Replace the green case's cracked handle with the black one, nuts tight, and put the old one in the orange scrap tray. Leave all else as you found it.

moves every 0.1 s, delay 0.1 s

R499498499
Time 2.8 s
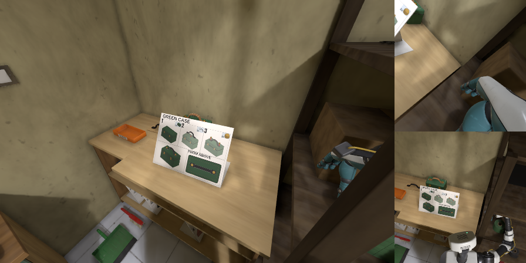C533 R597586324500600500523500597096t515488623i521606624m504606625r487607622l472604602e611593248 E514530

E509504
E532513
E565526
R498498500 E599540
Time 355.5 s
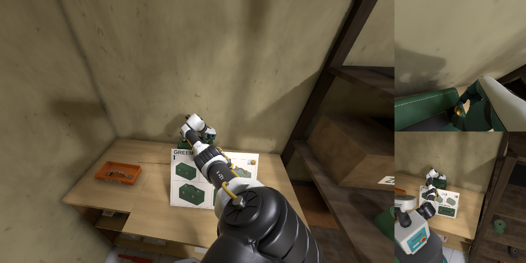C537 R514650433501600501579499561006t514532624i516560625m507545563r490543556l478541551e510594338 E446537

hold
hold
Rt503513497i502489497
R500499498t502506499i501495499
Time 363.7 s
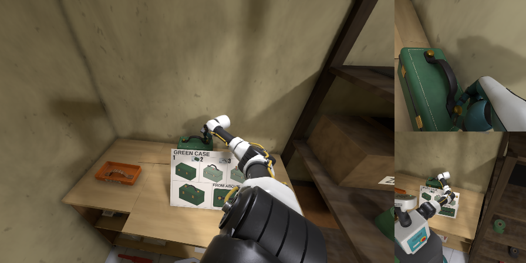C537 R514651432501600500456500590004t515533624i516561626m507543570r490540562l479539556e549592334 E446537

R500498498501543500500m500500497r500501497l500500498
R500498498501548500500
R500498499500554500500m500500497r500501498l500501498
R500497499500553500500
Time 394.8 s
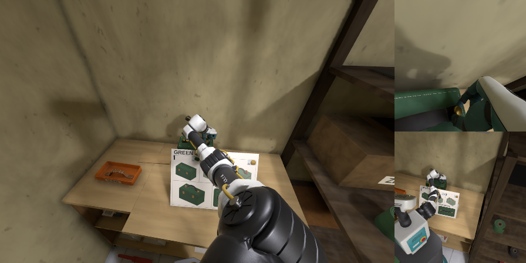C537 R514651433500600500575500566005t515532624i515560625m506544563r490541557l478541551e516598336 E446537

R501497498500504500500r500502499
R501497497
hold
hold
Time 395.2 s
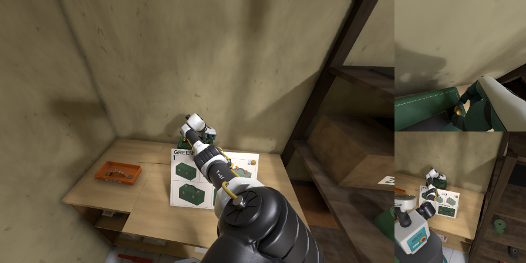C537 R514651433500600500579500561005t514532624i515561625m507545563r490543556l478541551e510593338 E446537

Rt502511497i502490497
R501497498500498500500t501504499i501497499
R501497498500488500500t500499500i500501500
R501497498501477500500t500497500i499503500
R501497497500470500500t500495500i499505500
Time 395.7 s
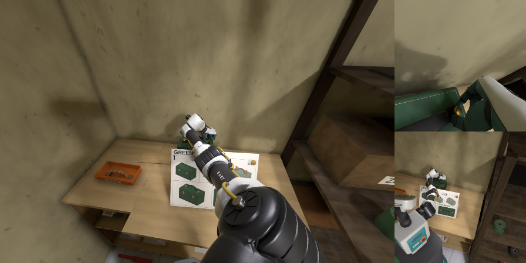C537 R514651433500600500576500565007t514531624i516561626m506545563r490543556l478541551e513595337 E446537

R501498497500466500500t500495500i499506500m500501503r500498503l500499502
R500498497500456500500i500504500m500499504l501498505
R499498497500447500500t501499500m500499508r500498507l500499504
R499497497500447501500m500500505r500500504
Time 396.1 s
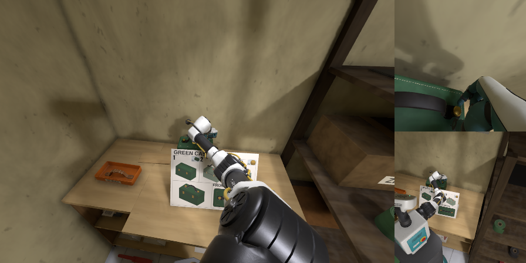C537 R514651433501600500539499592015t514526624i515567626m507545565r490541558l478540553e532601333 E446537

R499497498500451501500m500500504r500500503l500500502
R500498498500456501500m500500502r500500502
R500498499500461501500m500500502r500500502
R500498499500465500500m500500502r500500502l500500502
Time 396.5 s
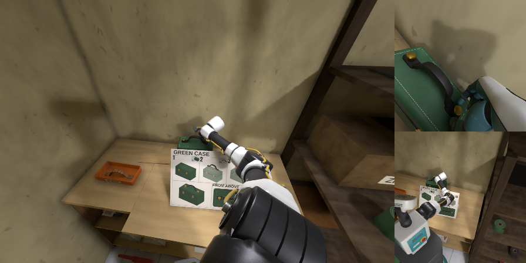C537 R513651433501600500474500597015t515526624i515568626m507544571r490541563l478540557e547595333 E446537

R499497499500467500500m500500502r500500502
R499497498500475501500
R499497497500486501500m500500502l501500501
Rr500499501
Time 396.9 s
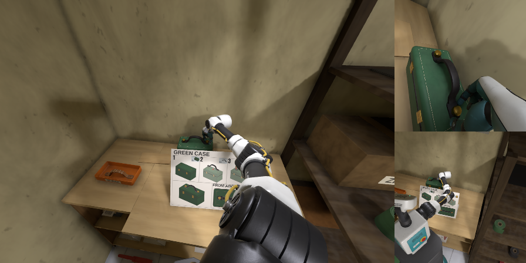C537 R514651433501600500436500577015t515526624i515568626m507544573r490541565l478540558e546590337 E446537

hold
Rl500499501
Rt500506500i500494500
R501498498t500502500i500497500
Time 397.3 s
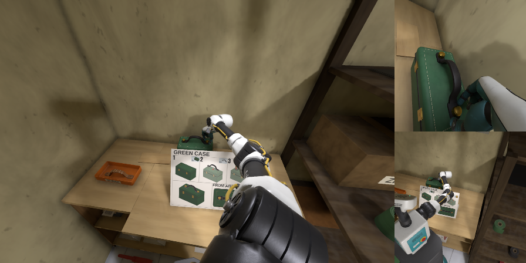C537 R513651433500600500433500574015t515526624i515568626m507544574r490540566l479539559e545589337 E446537

Rt501507498i501493498m500500498r500500498l500500499
R500498498t500504500i501494500m499500500r500501500l501500500
R499498498500501500500i500498500
Rt500499500r500500501
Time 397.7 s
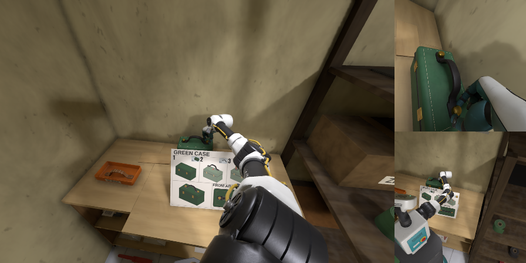C537 R514651433500600500433500575007t515531624i516562626m506544574r490540566l479539559e545589337 E446537

R500498497500503500500t500505498i500495498m500500498r500500499l500501499
R500498497500512500500t501510496i501490496m500500497r500500497l500500497
R500498497500523499500t501512496i502489496
R500497498501530500500t501513497i502487496m500500497r500500497l501500497
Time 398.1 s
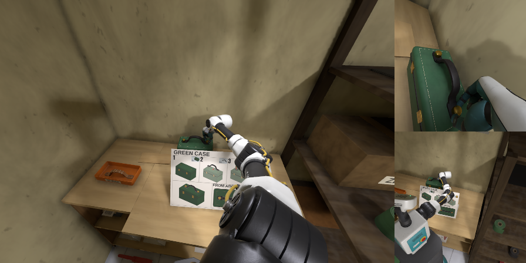C537 R514651433500600500441500581005t515532623i515561625m506544572r490540564l479539558e546590336 E446537

R500497498501534500500t502512497m500500497r500500497l501501497
R500497498501537500500m500500497
R500497498500541500500m500500497r500500497l500500498
R500497499500546500500m500500497r500500497l500500498
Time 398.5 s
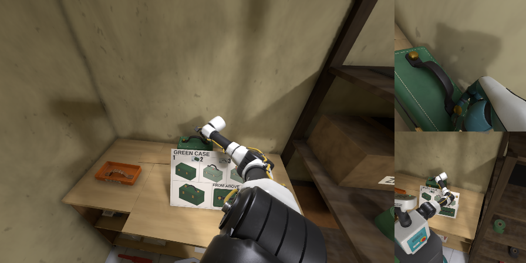C537 R514651433501600500484500599005t515533624i516562625m506544569r490540561l479540555e548595333 E446537

R500498499500553500500
R500497499501554500500m500500497r500501497l500501498
R500497499501546499500
R500497499500537499500t501513496m500500497
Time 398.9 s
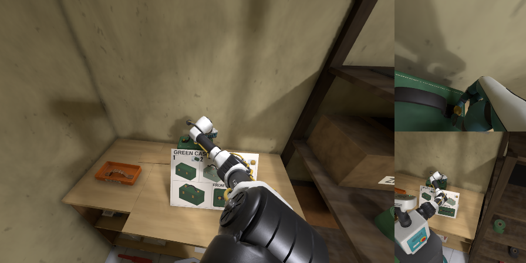C537 R514651433499600500549500587005t516532624i516561625m506544566r490541558l479540552e531601333 E446537

R501497499500532499500
R501497498500524500500i502489496m500501498r499501499l500501499
R500497497500513500500
hold
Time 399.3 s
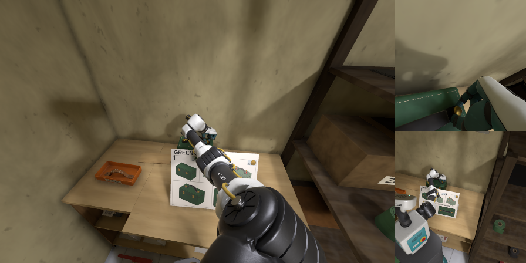C537 R514651433500600500578500562006t514532624i516560625m506545563r490542557l478541551e513595337 E446537

R501497498
hold
hold
Rt503510497i501492497r500501500
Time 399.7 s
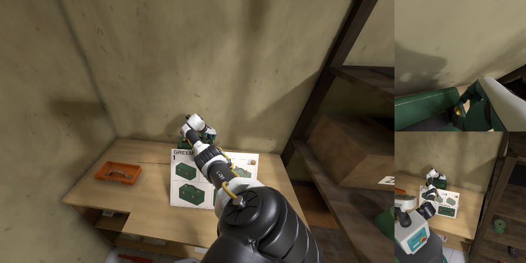C537 R514651433500600500579500561006t514532624i516560625m506545563r490542556l478542551e511594338 E446537

R501497498501498499500t501503499i500498499
R501497498501488500500t500499500i500501500r500499500
R501497498500477500500t500497500i500503500r500499500
R501497497500469500500t500496500i500504500
R501498497500464500500i500503500
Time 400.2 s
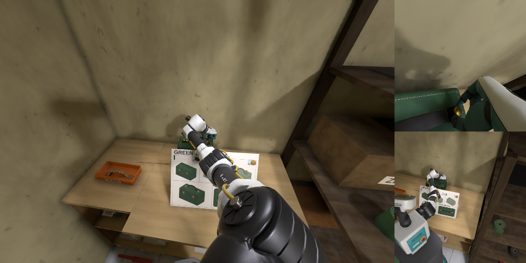C537 R514651433500600500569499572009t514530624i516562625m506545563r490541556l478542551e518598335 E446537

R500498497500455500500
R500498497499447500500t501499500i500501500m500499504r500500503l500499503
R499498497499447500500i499502500m500499506r500499503
R499498497500452501500r500499507l501498506
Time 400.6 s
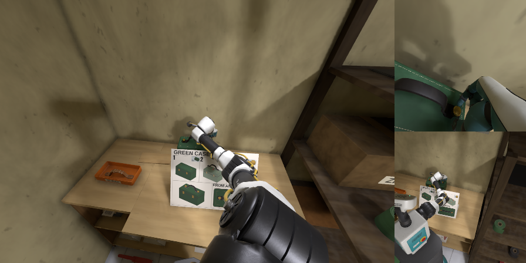C537 R514651433501600500519500598013t514527624i516565625m506545563r490541557l478541551e538600332 E446537

R499498498500457501500m500500503
R500497498500462501500m500500502l500500503
R500498498500466501500m500500502r500500502l500500502
R500498498500467501500m500500502r500500502l500500502
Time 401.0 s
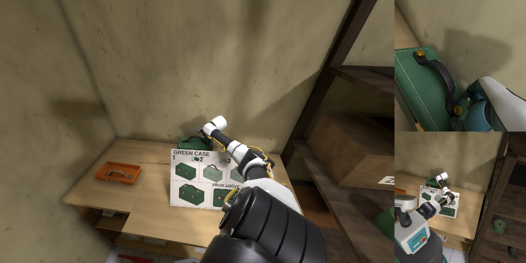C537 R514651433501600500462500592014t515527624i515567625m506544569r490540563l479539557e548593334 E446537

R499498498500475501500m500500502r500500502
R499497498500486500500m500500502
Rm500500502r500500501
Rm500500502
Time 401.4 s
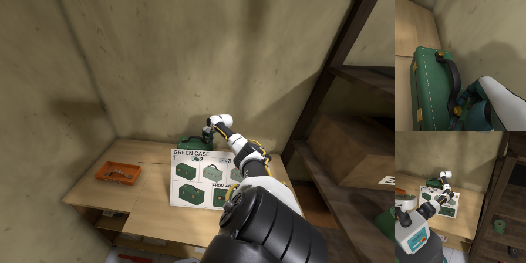C537 R514651433500600500433500575014t515527624i515567625m506543571r490540566l478539559e545590337 E446537

Rm500500502
Rt500506500i500495500m500500502
R500497498t500501500i500499500
R500497498500501500500t501506499i501495499m500501500r500500499l501500499
Rt500503500i500497500m500500501r500500501l500500501
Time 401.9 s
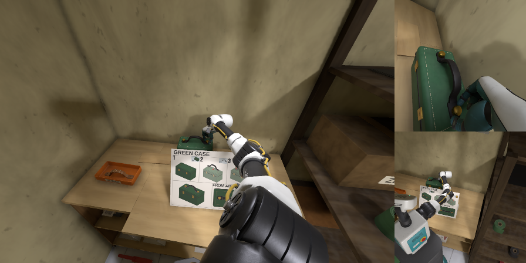C537 R514651433501600500433500574009t515530624i515565625m506543573r490540566l478539559e544589337 E446537

Rr500500501
R499497497501501500500t500498500i499502500
R500498497501504500500t501504499i501497499m500500499r500500498l501500499
R500498498500514500500t501509497i501492497m500500497r500500497l501500497
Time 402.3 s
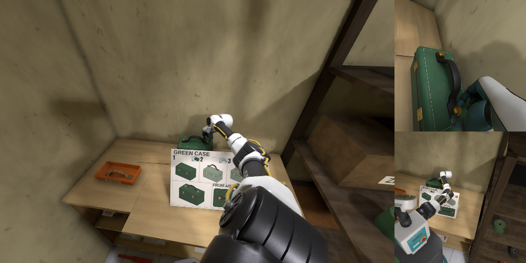C537 R514651433501600500434500575008t515531624i515563625m506543574r490540567l478539560e545589337 E446537

R500498498500524500500t501514496i502488496
R499498498500530500500m500500497r500500497l501500497
R499497498501533500500m500500497r500500497
R499497498501538500500t502511497i501489497m500500497l500500498
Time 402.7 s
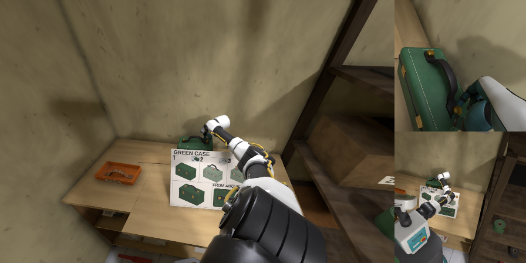C537 R514651433501600500456500590005t514533623i516562624m507543571r490540564l479539557e548592334 E446537

R500498498501542500500m500500497r500500497l500500498
R500498499500547500500m500500497l500500498
R500498499500554500500
R500498499500553500500m500500497r500501497l500501498
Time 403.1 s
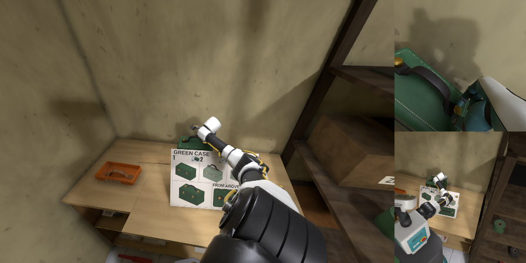C537 R514651433500600500508500600005t515533624i515562624m507543568r490540560l479540554e542599332 E446537

R500498499501544499500
R500497499500535499500
R501497499500532499500i502491497m500501498r500501498l500501498
R501497498500524500500
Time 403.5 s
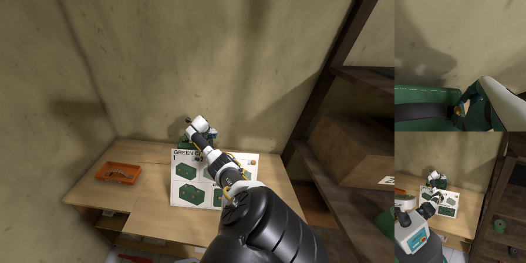C537 R514651433500600500564500577005t514532624i516561624m507543565r490541558l479540552e521600335 E446537

hold
Rt504513496i501491497m500501499r499502499
hold
hold
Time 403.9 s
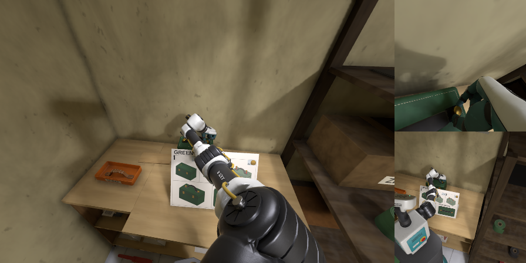C537 R514651433500600500579500561006t514532624i516561624m507545563r490542556l478541551e511594337 E446537

Rt502509497i501494498
R500497498500498500500t500503499i500498499r500499500
R501497499500489500500t499499500i500501500
R501498498500477500500t499497500i500503500
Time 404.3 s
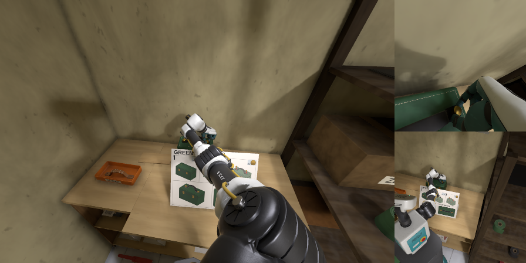C537 R514651433500600500578500562007t514532624i516562624m507545563r490543556l478541551e511594337 E446537

R501498498501470500500t500498500
R501498497500464500500t500499500i500501500
R500498497500455500500i500499500
R500498497500447500500
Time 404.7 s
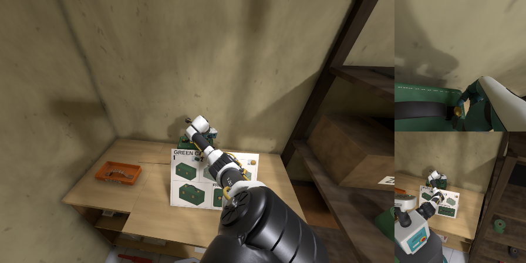C537 R514651433501600500552499586011t514529624i516564624m507545563r490542556l478541551e526601333 E446537

R499498497500447500500
R500497497500452501500t500499500i500501500m500499502r500500501l500499501
R499497498500457501500
R500498498500462501500
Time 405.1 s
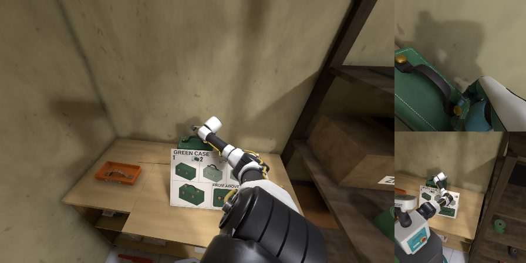C537 R513651433501600500487500599011t514528624i516564624m507545563r490542556l478541551e546597332 E446537

R500498498499466500500i500499500r500500501
R500498498499468500500
R499497498500475501500
R499497498501486501500
